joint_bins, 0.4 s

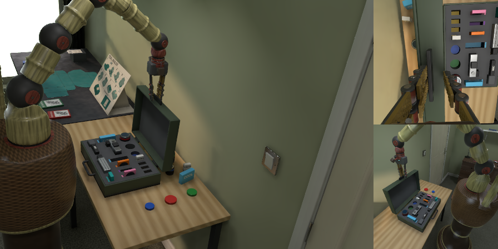R joints -9 36 1 93 0 50 106, 673 109 390, 0 1 -100, -99 11 0, 29. Torso joints 438. Base. Camera -272 -1371 1209, 54 69 -48, 82 -57 10

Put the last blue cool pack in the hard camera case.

121 97 140 168 123 96 139 55 128 128 128 128
